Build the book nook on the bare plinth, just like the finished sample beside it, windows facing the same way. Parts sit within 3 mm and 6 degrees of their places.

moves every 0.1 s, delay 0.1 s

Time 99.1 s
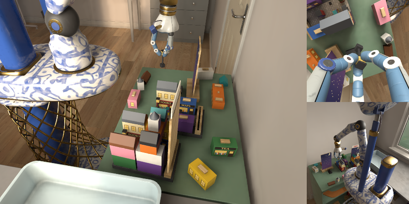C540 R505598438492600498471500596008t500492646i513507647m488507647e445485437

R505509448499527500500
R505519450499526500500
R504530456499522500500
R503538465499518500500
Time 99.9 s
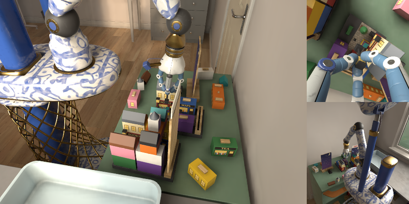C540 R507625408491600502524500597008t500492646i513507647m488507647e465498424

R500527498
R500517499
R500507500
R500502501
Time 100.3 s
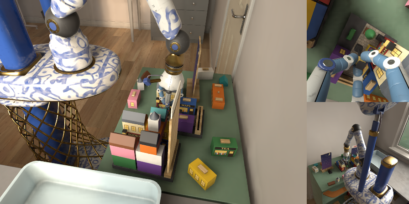C540 R507633407492600502525500597008t500492646i513507647m488507647e470503422

hold
hold
R499505500501501497500
R499509500502502494500
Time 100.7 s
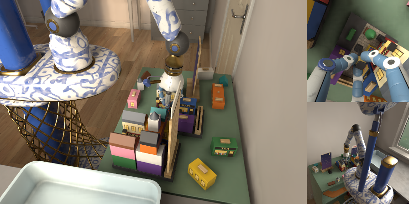C540 R507634408493600503526499597008t500492646i513507647m488507647e470503421

R500510499502502495500
R500508500
R500507501
R500506500
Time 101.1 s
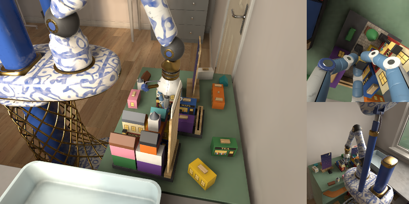C540 R507638408498600504527497596008t500492646i513507647m488507647e470504418

R500504500
hold
hold
hold
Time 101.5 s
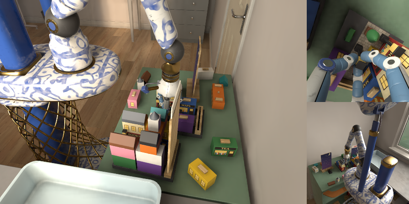C540 R507639408498600504527497596008t500492646i513507647m488507647e471505418

Rt500500501i499500500m500500499
Rt500500501m500500499
Rt500500499i501500500m500501500
Rt500499499i501500500m500501500
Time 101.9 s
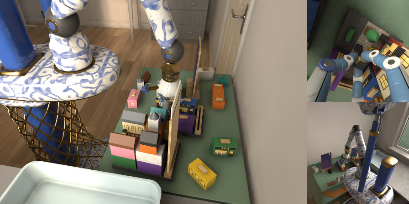C540 R507639408498600504527497596010t500492647i514507647m487508647e471505418

Rt500498499i502501499m499501500
Rt500497500m498501500
Rt500492500i504503500m496502500
Rt500491500i505503500m496502499
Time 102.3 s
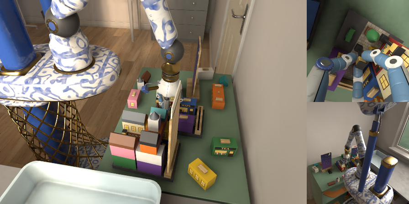C540 R507639408498600504527497596016t500488646i516508647m485509647e471505418

Ri502502500
Rt500496500m499500500
Ri499500500
hold
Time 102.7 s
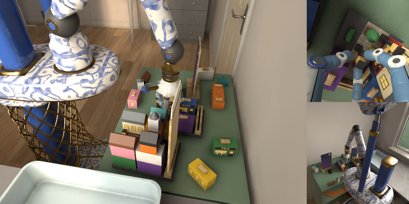C540 R507639408498600504527497596025t500480646i518510647m482510647e471505418

hold
hold
R500495500t500495500i504502500m496502500
R501488500t500490500i509505500m491505500
R507480500500499500500t500485500i513508500m487508500
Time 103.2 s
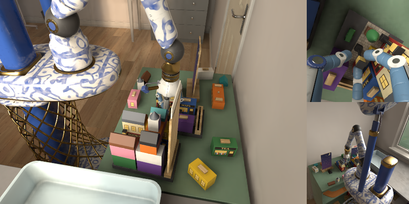C540 R507637408498600504527497596033t500475646i521512647m479512647e469504419

R515476499t500483500i515509500m485509500
R528476496499498500500t500484500i515509500m485509500
R540479492499497499500i510506500
R546486488499496499500
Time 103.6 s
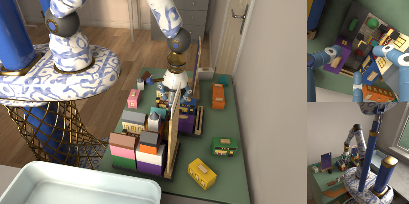C540 R515628406498600503525497597068t500457646i536521647m464521647e469502421

R547493483499496499500
R546498478499496499500
R543502474499496499500
R540506470499496499500
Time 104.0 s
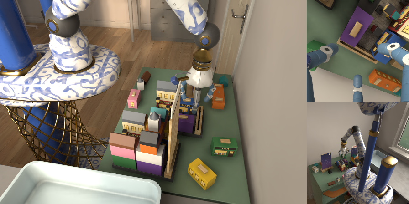C540 R537625396498600502518499598075t500455646i539523647m460523647e477513416

R538510466499496498500
R534514464498496498500
R529517464498496498500
R522520469499497498500
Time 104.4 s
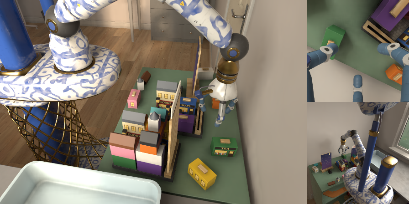C540 R551630382499600500512500599075t500454646i539523647m460523647e485530409

R514521475499498499500
R507518484499499499500
R503513493
R501507498
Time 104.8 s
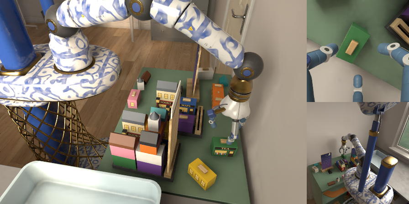C540 R555638374499600500510500599075t500454646i539523647m460523647e488542405

hold
R500500500
hold
R500501500
R499506500
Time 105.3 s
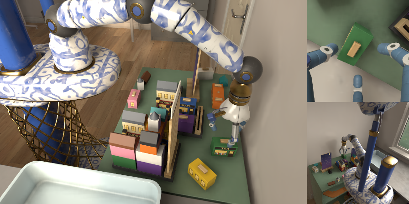C540 R555638374500600499510501599075t500454646i539523647m460523647e488542405

R499513500
R500518499
R500519500
R500514500
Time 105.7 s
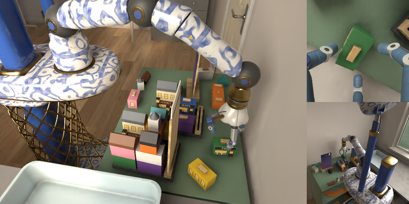C540 R555644374500600499510501599075t500454646i539523647m460523647e489546405

R500508500
R500503500
hold
hold
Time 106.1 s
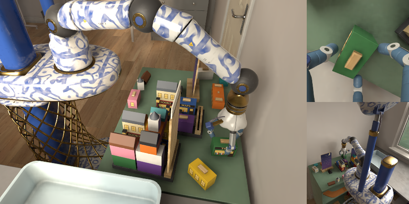C540 R555648374500600499510501599075t500454646i539523647m460523647e489548404

hold
Rt500510500i491494500m510494500
hold
Ri490495500m510494500
Rt500504500i494497500
